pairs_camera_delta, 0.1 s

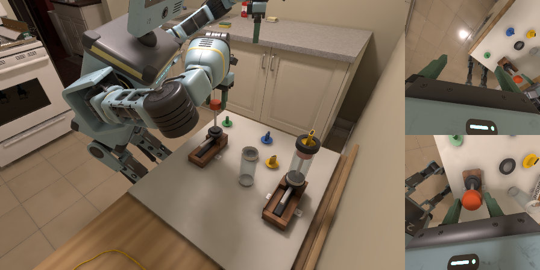R 48 -115 808, 2 76 65, 84 34 -43, 54. L 216 -403 900, 4 77 64, -21 63 -74, 110. Base. Camera 657, -4 -76 -64

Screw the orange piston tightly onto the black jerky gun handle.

R: position x=+0 y=+0 z=+0 rotation rx=-1.0 ry=-21.4 rz=-18.0 | L: position x=+0 y=+0 z=+0 | base forward=+0 left=+0 turn_left=+0.0
